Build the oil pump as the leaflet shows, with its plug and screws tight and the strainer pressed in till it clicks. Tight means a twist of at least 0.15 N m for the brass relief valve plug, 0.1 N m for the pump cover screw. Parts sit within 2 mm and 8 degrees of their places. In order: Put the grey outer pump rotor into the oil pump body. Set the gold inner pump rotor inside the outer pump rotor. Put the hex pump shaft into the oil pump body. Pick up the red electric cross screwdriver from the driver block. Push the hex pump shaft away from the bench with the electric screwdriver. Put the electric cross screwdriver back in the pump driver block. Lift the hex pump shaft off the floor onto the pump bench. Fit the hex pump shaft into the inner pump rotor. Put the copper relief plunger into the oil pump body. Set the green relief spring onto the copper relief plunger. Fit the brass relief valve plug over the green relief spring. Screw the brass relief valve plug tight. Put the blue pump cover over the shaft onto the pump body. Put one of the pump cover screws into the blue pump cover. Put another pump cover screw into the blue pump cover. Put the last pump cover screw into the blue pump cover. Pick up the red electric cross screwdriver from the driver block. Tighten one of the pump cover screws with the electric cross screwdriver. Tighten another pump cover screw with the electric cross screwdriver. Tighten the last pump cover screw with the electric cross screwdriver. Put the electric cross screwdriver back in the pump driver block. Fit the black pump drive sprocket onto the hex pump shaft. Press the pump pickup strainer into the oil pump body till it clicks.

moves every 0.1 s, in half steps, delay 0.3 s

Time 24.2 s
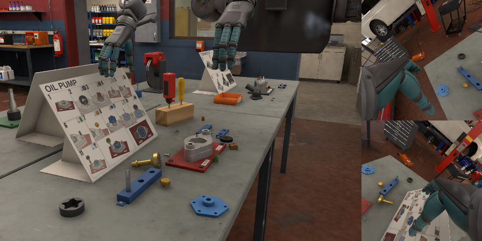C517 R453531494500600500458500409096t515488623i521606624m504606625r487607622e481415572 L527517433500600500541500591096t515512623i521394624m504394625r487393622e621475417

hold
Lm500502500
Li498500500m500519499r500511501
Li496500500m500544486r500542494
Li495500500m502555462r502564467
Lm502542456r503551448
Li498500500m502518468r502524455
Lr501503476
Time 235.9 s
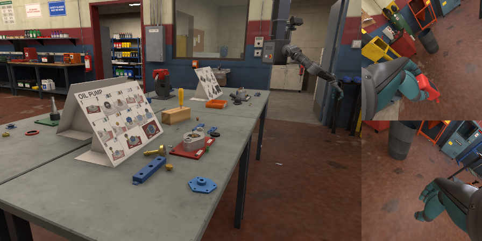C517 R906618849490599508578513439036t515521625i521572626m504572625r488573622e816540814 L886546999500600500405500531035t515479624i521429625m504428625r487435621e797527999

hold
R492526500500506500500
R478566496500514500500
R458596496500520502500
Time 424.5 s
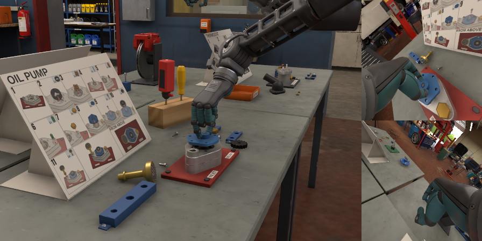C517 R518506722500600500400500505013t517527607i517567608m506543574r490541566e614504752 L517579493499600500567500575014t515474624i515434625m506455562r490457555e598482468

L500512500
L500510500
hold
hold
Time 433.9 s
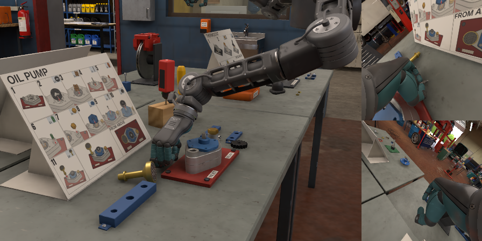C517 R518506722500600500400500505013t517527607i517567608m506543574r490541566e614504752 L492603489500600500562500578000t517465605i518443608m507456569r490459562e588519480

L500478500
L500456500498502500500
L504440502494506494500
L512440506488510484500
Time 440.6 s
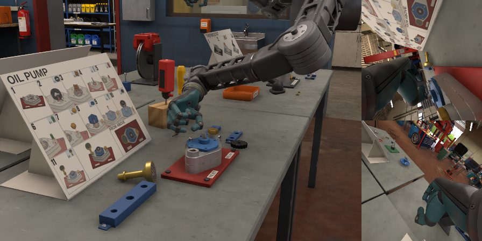C517 R518506722500600500400500505013t517527607i517567608m506543574r490541566e614504752 L508580497534545418592500538005t517468606i518438608m507457574r490460566e575524488

L488512570550552502500
L488514570552552498500
L486514570552552492500
L484514570550552488500
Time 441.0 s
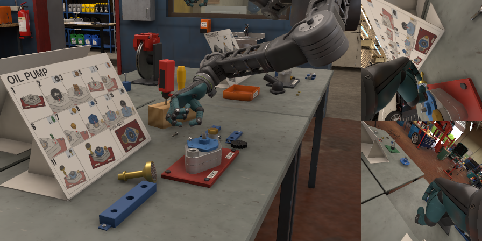C517 R518506722500600500400500505013t517527607i517567608m506543574r490541566e614504752 L505582511505570429600499507007t517469606i518437608m507456574r490460566e582517481

L482514568548552484500
L482514564546550482500
L480514562544548478500
L480514558538544478500
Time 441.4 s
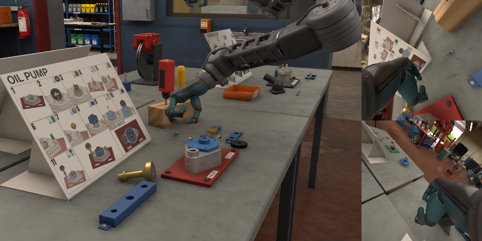C517 R518506722500600500400500505013t517527607i517567608m506543574r490541566e614504752 L501585526489590458596498471007t517469606i518437608m507456574r490460566e587508475

L480512554534540478500
L484516540524528484500e464510516
L490520522514516492500
L498518506
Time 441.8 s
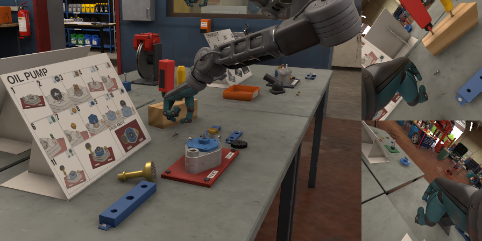C517 R518506722500600500400500505013t517527607i517567608m506543574r490541566e614504752 L498588540493599488581498441007t517469606i518437608m507456574r490460566e584507476

hold
L500502500
hold
hold
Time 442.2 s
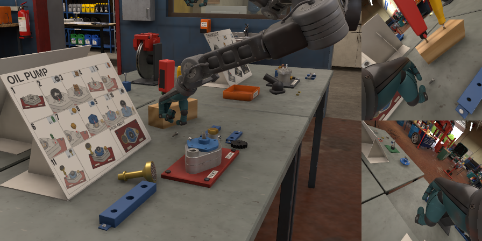C517 R518506722500600500400500505013t517527607i517567608m506543574r490541566e614504752 L497592546500600500572500430007t517469606i518437608m507456574r490460566e579509478

L498506510500494498500
L498514520500486498500
L498526530500482500500
L498532530500480500500
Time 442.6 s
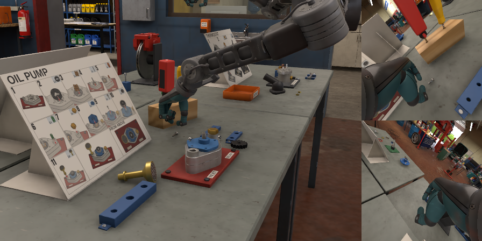C517 R518506722500600500400500505013t517527607i517567608m506543574r490541566e614504752 L497592546500600500572500430007t517469606i518437608m507456574r490460566e579509478

L498536522500486500500
L498532510
L500526500
L502518498
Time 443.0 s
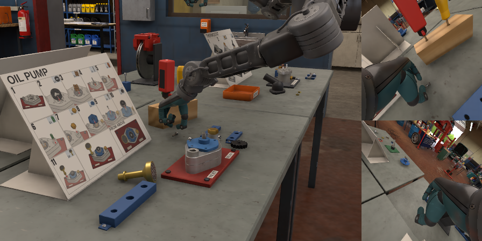C517 R518506722500600500400500505013t517527607i517567608m506543574r490541566e614504752 L496597552501600500580500440007t517469606i518437608m507456574r490460566e578513481

hold
hold
L500500502
hold
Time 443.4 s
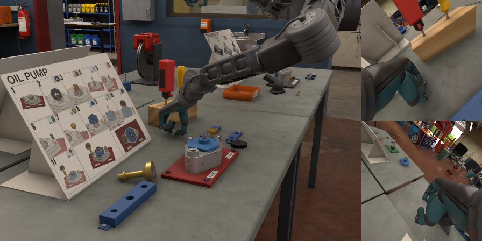C517 R518506722500600500400500505013t517527607i517567608m506543574r490541566e614504752 L496602552501600500581500441007t517469606i518437608m507456574r490460566e577517483

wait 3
L498502498
hold
L498504498
L500506500
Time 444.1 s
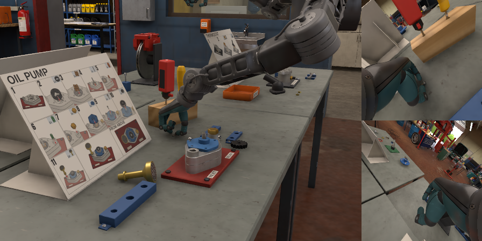C517 R518506722500600500400500505013t517527607i517567608m506543574r490541566e614504752 L496602552501600500581500441007t517469606i518437608m507456574r490460566e577517483

L500508500
L500506500
L500506500
L502508500
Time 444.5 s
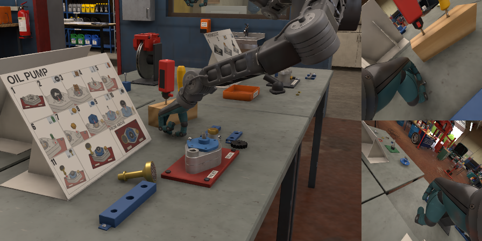C517 R518506722500600500400500505013t517527607i517567608m506543574r490541566e614504752 L496603552501600500580500441007t517469606i518437608m507456574r490460566e577517483

L500500500
Li499498501
hold
hold
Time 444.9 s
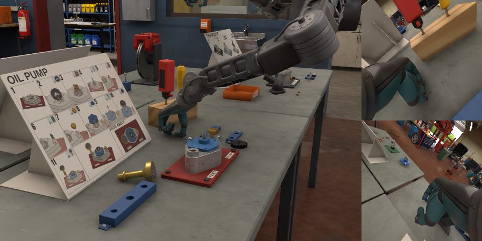C517 R518506722500600500400500505013t517527607i517567608m506543574r490541566e614504752 L496604552500600501580500441007t517469606i518438607m507456574r490460566e577518483

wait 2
L502500500t500495500i500504501
hold
Li500505500
Li501506500
Li501505500
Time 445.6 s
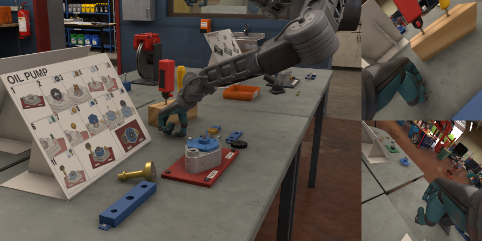C517 R518506722500600500400500505013t517527607i517567608m506543574r490541566e614504752 L496603552501600500580500441007t517469606i518437608m507456574r490460566e577518483

Lt500499500i500505500
Lt500498500i500505500
Lt500497500
Lt500497500i500501500
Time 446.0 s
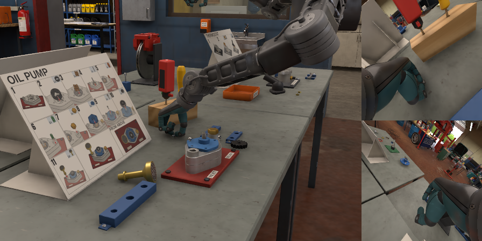C517 R518506722500600500400500505013t517527607i517567608m506543574r490541566e614504752 L496603552501600500581500441000t517464606i519444608m507456574r490460566e577518483

L500500498t500499499i500502499
L500496500i501502498m500500498r500500497
L500492500t501498498i501504498m500500497
L500486500m500500497r500500497
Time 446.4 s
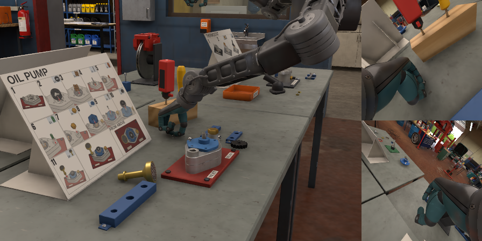C517 R518506722500600500400500505013t517527607i517567608m506543574r490541566e614504752 L496603552501600500581500441000t517463607i519448608m507456574r490460566e577518483

Li500503499m500500497r500499498
Lr500499498
Lm500500498
Lt500498499
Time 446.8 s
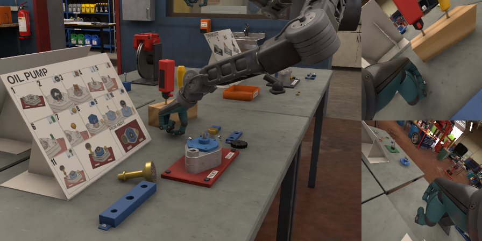C517 R518506722500600500400500505013t517527607i517567608m506543574r490541566e614504752 L496602552501600500581500441000t518463606i519448608m507456571r490460563e577517483

hold
L500490500
L500474500500498500500
L504468498500486500500
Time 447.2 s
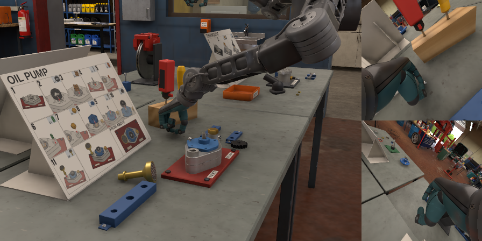C517 R518506722500600500400500505013t517527607i517567608m506543574r490541566e614504752 L496601552501600500581500441000t517463606i519449608m507456569r490459561e577517483

L512480494498468500500
L520496492500452500500
L522504490500442500500
L520504488500438500500
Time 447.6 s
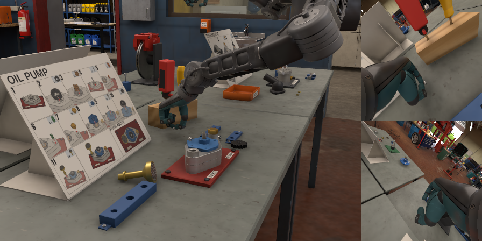C517 R518506722500600500400500505013t517527607i517567608m506543574r490541566e614504752 L496597552501600500584500446000t517463606i519449608m507456569r490459561e578515481

L520504488500436500500
L522504488500436502500
L524506488500436500500
L522506490500440500500
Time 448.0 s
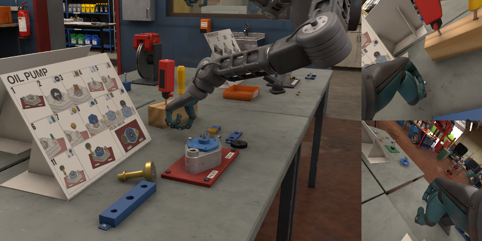C517 R518506722500600500400500505013t517527607i517567608m506543574r490541566e614504752 L501597549501600500598499483000t517463606i519449608m507456568r490459561e583519481

L518506490500446500500e500530520
L514508492498458500500
L508514496498476500500
L504518498500490500500
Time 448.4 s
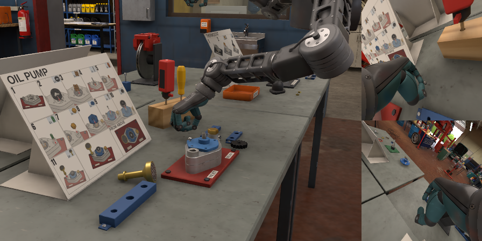C517 R518506722500600500400500505013t517527607i517567608m506543574r490541566e614504752 L505598547500600501597499525000t517463606i519449608m507456568r490459561e586526484

L502512500500498500500
hold
hold
L500502500
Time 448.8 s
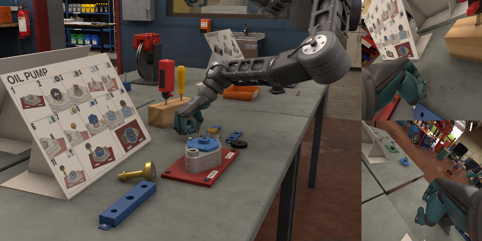C517 R518506722500600500400500505013t517527607i517567608m506543574r490541566e614504752 L507601546500600501592500540000t517463606i519449608m507456568r490459561e587530487

L500504500
L500506500
L500506500
L500506500
L500506500
